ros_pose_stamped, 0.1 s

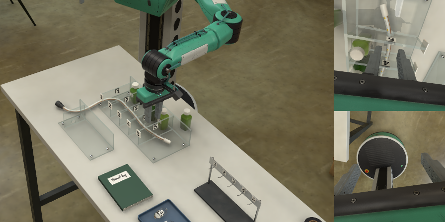R 396 -152 197, 0 0 -100, 0 -100 0, 110. L 744 429 88, 1 0 -100, 91 -41 1, 28. Base. Camera 1880 1002 1183, -70 -32 -64, -47 88 7
right_pose: {position: {x: 0.3956, y: -0.1518, z: 0.1971}, orientation: {x: 1.000, y: 0.000, z: -0.001, w: 0.001}}
right_gripper: {position: 0.1100}
left_pose: {position: {x: 0.7440, y: 0.4292, z: 0.0881}, orientation: {x: 0.841, y: 0.542, z: 0.002, w: 0.004}}
left_gripper: {position: 0.0281}
base: {forward: 0.0000, left: 0.0000, turn_left: 0.000}

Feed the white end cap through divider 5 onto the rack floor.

right_pose: {position: {x: 0.3956, y: -0.1519, z: 0.1972}, orientation: {x: 1.000, y: 0.000, z: 0.000, w: 0.000}}
left_pose: {position: {x: 0.7578, y: 0.4569, z: 0.1220}, orientation: {x: 0.841, y: 0.542, z: 0.000, w: 0.003}}
